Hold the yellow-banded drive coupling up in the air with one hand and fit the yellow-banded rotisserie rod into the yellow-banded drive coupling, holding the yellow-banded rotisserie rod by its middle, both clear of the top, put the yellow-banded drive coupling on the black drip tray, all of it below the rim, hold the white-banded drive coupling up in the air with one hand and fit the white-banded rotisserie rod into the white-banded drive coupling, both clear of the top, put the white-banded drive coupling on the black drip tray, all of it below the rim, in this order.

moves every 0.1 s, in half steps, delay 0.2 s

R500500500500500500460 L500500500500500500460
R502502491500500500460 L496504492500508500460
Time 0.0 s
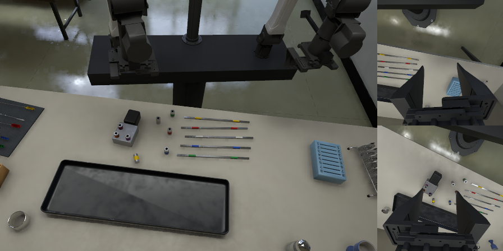C555 R469635392500600500599500510075 L602635409500600500599500510075

R505506481500500497462 L489510481498518499460
R510514462500498497500 L476522463500538497476
R512520443 L458534447500558497500
R512532420500496497500 L435550431500578497500
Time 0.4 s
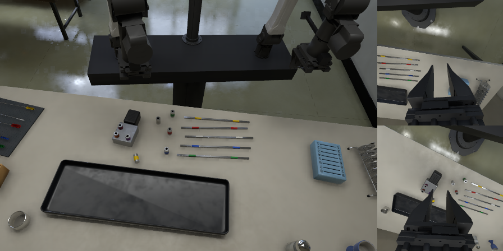C555 R469636391500600500599500512030 L601636407501600500600499504025

R512546403500496497500 L412564421500596497500
R511560392500494497500 L392574420500606497500
R510570391500494497500 L379578428500610497500
R507580391501494496500 L369580440500610497500
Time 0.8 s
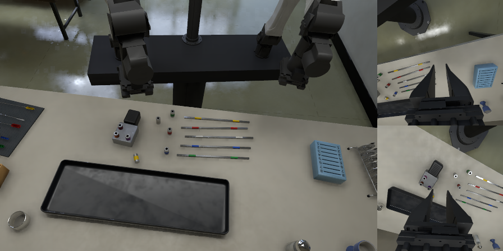C555 R471641377502600500599498512030 L589645396502600499591498459025

R504588394 L362582453500608497500
R501594402501496496500 L359584466500602497500
R498598409500496497500 L358584477498598496500
R495594422501496498500 L365578491498588496500
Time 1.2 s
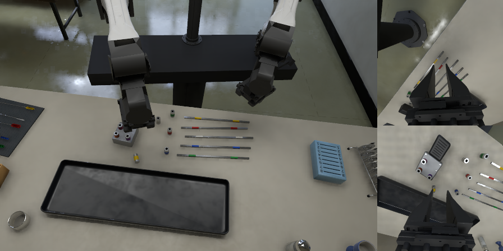C555 R472655359504600500599496515030 L567658386502600497549497413025

R495588435501496498500 L380568500500576497500
R495572451500496497500 L404554506500560497500
R495554468 L429540506500544497500
R496534482501498498500 L456526504500526497500
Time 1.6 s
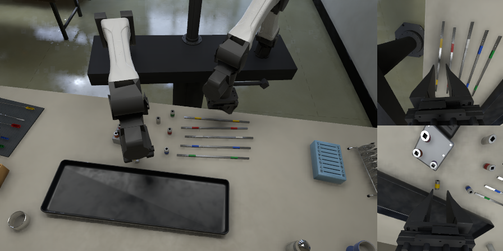C555 R471670346505600500598495517030 L545671384501600496501496400025

L477514500500514500500
R499510494
hold
hold
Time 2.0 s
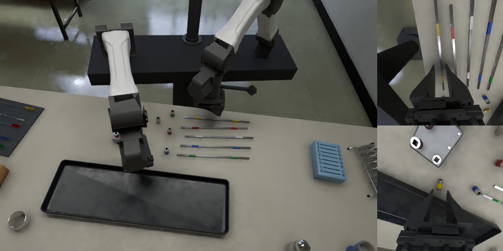C555 R471675343505600500598495518030 L539675385501600495486495401025

R499514502 L500514500
R496530505504500498500 L503532500503500500500
R494546508 L503546502504500501500
R495548506 L503552502
R496546505 L504546501
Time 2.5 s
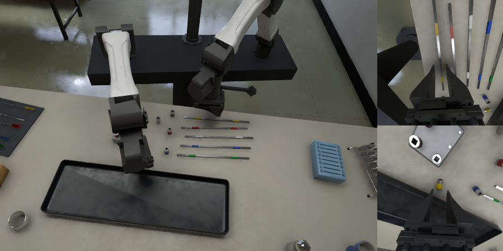C555 R471677343506600500598494518030 L538676385501600495486495401025

R499538504 L503538500502500501500
R500532503 L503530500
R499524502 L502524501
R497516500 L502518501
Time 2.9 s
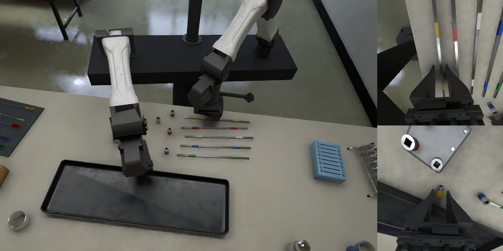C555 R470683344506600501598494518030 L539683385501600496486497401025

hold
hold
R499508504503500500470 L502510501503500500475
hold
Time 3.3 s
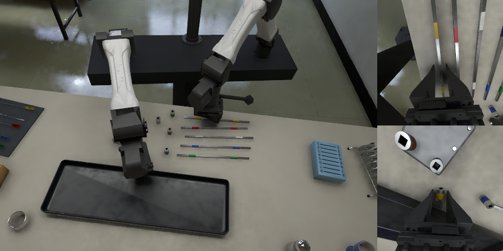C555 R470686343506600501598494518030 L539686385500600496486496401025

hold
R499506502
hold
hold
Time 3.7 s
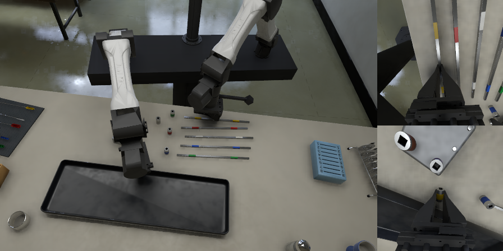C555 R470686344506600501598494518015 L539685385500600497486497401005

R500488500 L501496498500500500500
R501468498498500499500 L498482496499500502500
R507450495496500499500 L499466494
R516436490492500501500 L499452494
R534422473477500500500 L501436496498498503500
R556414460462500500500 L505428497498494503500
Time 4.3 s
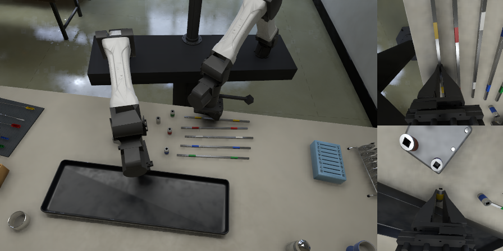C555 R471683344506600501598494518015 L539684385501600497486498401005

R586412448442500496500 L520434500498490503500
R612416445432500490500 L536446506499484504500
R627416455425502482500 L553460506498478509500
R636412467422504477500 L568472510499472512500
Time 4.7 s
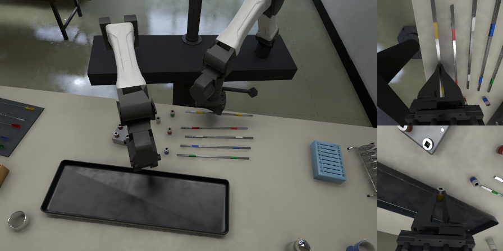C555 R479671338506598483598498519015 L540675385500600497488497401005

R635402487425504469500 L576480516497468513500
R633390505426504462500 L576482519496466515500
R623384528431504456500 L562476515492470519500
R614382549434504451500 L545464507487476523500
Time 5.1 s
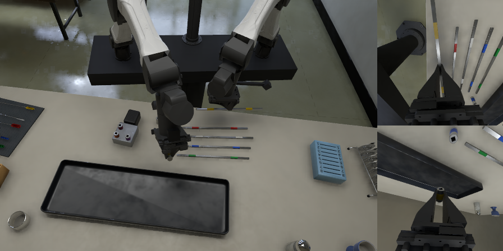C555 R501657331516580442598495519015 L550670387495600496503496400005

R601384572441504446500 L524446496481486528500
R588388592446502440500 L507432488473494532500
R570390611452500435500 L495416481466500534500
R551394624456498433500 L489408479463502534500
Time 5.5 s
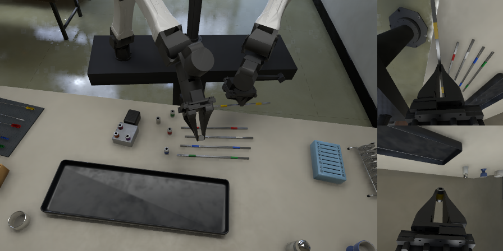C555 R522639338532546417594477523015 L559665388484598489519492402005

R528396633462496429500 L488402480460504535500
R508400636467494428500 L490402484461506533500
R489414624473494433500 L492410491465506528500
R480426609480494441500 L493420492469506524500
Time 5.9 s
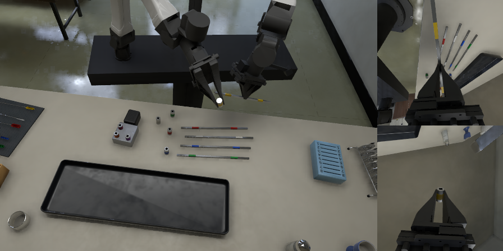C555 R532623358543509410580451534015 L558651385465589470522477405005

R479446582486494456500 L494438495474506517500
R480460558490496467500 L495454496480504512500
R487472533
L498482496
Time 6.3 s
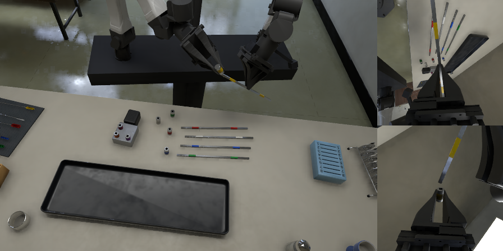C555 R531612377545483412559432544015 L557638384452576457523464410005

hold
hold
L488494496498502506500
L477496494498502509500
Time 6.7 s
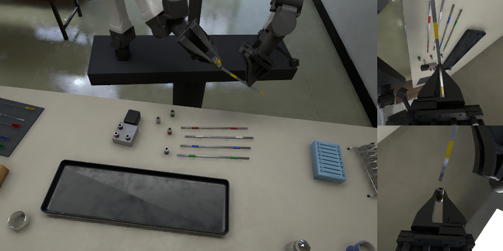C555 R530610380545479413555430545015 L557636384450574455523461411005

L473494492497502510500
L473490492
L483486492
L493482489
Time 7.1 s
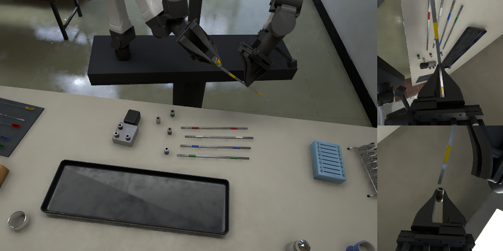C555 R530610380545479413555430545015 L554636384447572455524462411005

L497476488498500503500
L496474489
R496490505 L499474489
R496494505498498496500 L501476488495500503500
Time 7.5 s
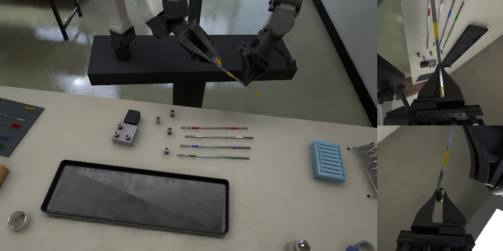C555 R530610380545479413555430545015 L553634383447572456524463410005

R499498504500498497500 L500476487492500504500
R502504504500498500500 L498474486491500505500
R502508501502500501500 L495470483
R502514501502498504500 L491468483489500507500
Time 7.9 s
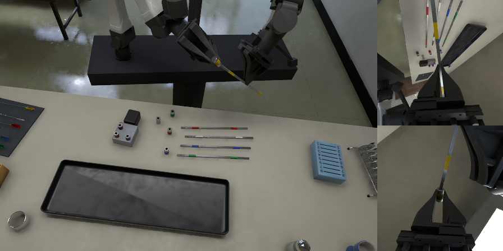C555 R530610381545479413554429546015 L554633382447572455525463411005

R503518502503498505500 L485468483486500515500
R506522505505496507500 L480470484487498523500
R505524504 L469474488488496531500
R506526505504496508500 L462474493490496535500
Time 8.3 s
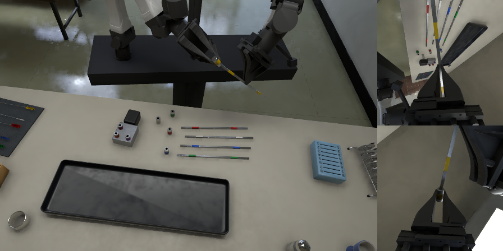C555 R530610381546479414554429546015 L553632383445571455525463410005

R508526506 L457474494489498537500
R509526507 L458472495488500534500
R508528506505496509500 L467470494489500527500
hold
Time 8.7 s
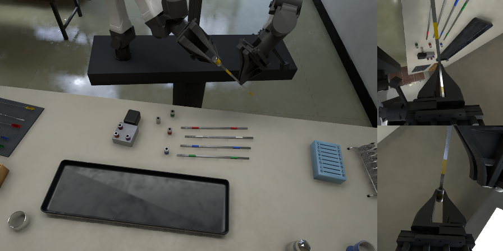C555 R530610381546479414553429546015 L548634384436563455533469411005

R506526505 L483468489489502511500
R506524505504496508500
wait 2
R518564516512488520500 L464426482475508519500
R527614534520478536500 L440378479462516529500
R534706567539462566500 L406294474433532547500
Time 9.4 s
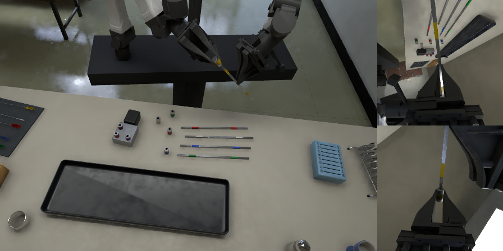C555 R530611381547479414554429546015 L547634385434559454536472411005

R537792602557448593500 L377214472405546563500
R536810610560446598500 L373198471400550566500
R536806607560446595500 L375198471400550566500
R533798607
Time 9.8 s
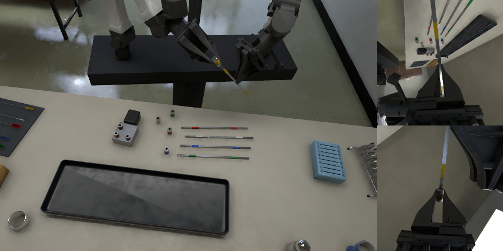C555 R531612382549482415555431546015 L546633385433558454536472411005

R532796609560448593500
hold
R531784603558450588500 L380212472402548563500
R533718574544462567500 L401274471425536550500
R531638545526476541500 L428350472450522535500
R518560519512488517500 L461422485475510519500
R503494500498500496500 L491482498495500503500
R497474495496504489500 L502500504503498500500
R494464495493504487500 L508508506505498497500
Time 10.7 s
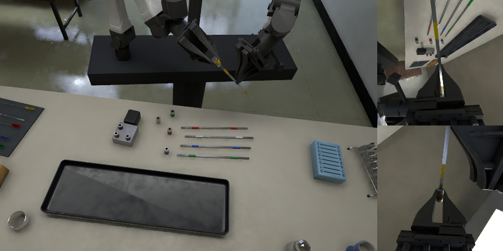C555 R530611382548480414554430546015 L546634385434559454537473411005

R495462496 L507508508505498497500
R497462498493502487500 L507508508
hold
hold
R494462498493502487500 L503510505504498498525
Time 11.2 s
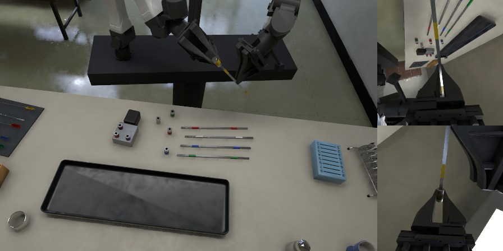C555 R530611381546479414554429546015 L547635385434560454538473411005

R496460499494500485500 L506510502
hold
R497462500494500485500
L505500504501500498500
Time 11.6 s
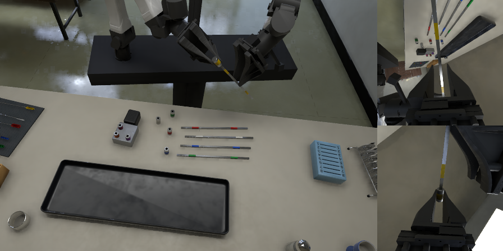C555 R530610381546479414553429546015 L547635385435560454538473411030

R497464500 L508488506500502500500
R500472497496500489500 L517478511
R501482488498500493500 L528468509498500499500
R502486471502502494500 L537464496498498493500
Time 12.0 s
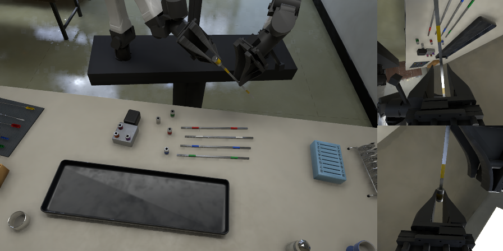C555 R530610381546478414553429546015 L548634386434561455537474411030

R499490446507504495500 L541466476501494486500
R491492417512510497500 L538472446503494477500
R482496390520514498500 L531488418506492469495
R469502371524518499500 L517514397510496462500
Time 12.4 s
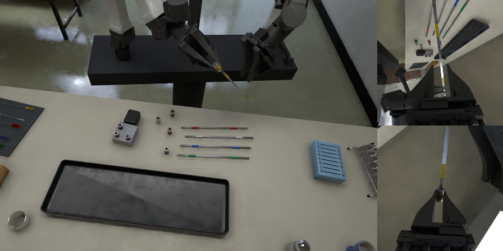C555 R530612375545483412555428542015 L554629384439564454538472412030

R455506360527520495500 L504540391513498457500
R440510356529522495500 L491568401519504454500
R427512356532522492500 L475592422524510453500
R415512365530524491500 L459614455529518454500
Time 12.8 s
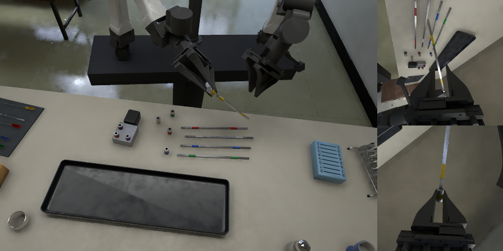C555 R524617354535500406561424523015 L556631367455578456533469411025

R406512373530524488500 L448626482531524453500
R396512380530526485500 L444634504534528453500
R386514386531528483500 L444634517534530453500
R382520395533530480500 L452622526531528458500
